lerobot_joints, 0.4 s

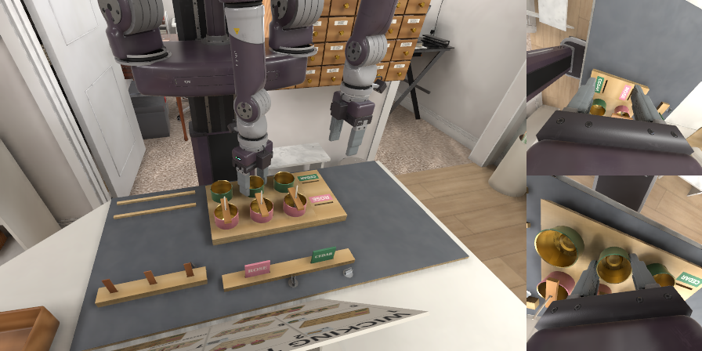R joints -48 32 58 86 -1 4 16, 260 36 52, 0 0 -100, -55 84 0, 55. L joints 21 20 35 128 -4 -3 -98, 270 270 154, -1 -1 -100, 99 15 -1, 64. Torso joints 896. Base. Camera 796 -77 513, -76 20 -62, 24 97 1
{"right_j1.pos": -48.4, "right_j2.pos": 31.6, "right_j3.pos": 57.5, "right_j4.pos": 86.2, "right_j5.pos": -1.2, "right_j6.pos": 4.5, "right_j7.pos": 16.4, "right_grip.pos": 58, "left_j1.pos": 21.2, "left_j2.pos": 20.5, "left_j3.pos": 34.6, "left_j4.pos": 128.2, "left_j5.pos": -4.0, "left_j6.pos": -3.0, "left_j7.pos": -98.3, "left_grip.pos": 69, "t1.pos": 896.0, "forward.pos": 0.0, "left.pos": 0.0, "turn_left.pos": 0.0}

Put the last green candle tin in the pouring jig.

{"right_j1.pos": -48.3, "right_j2.pos": 31.7, "right_j3.pos": 57.5, "right_j4.pos": 86.2, "right_j5.pos": -1.1, "right_j6.pos": 4.5, "right_j7.pos": 16.2, "right_grip.pos": 74, "left_j1.pos": 21.2, "left_j2.pos": 20.5, "left_j3.pos": 34.6, "left_j4.pos": 128.3, "left_j5.pos": -4.0, "left_j6.pos": -2.9, "left_j7.pos": -98.3, "left_grip.pos": 69, "t1.pos": 895.9, "forward.pos": 0.1, "left.pos": 0.1, "turn_left.pos": 0.0}
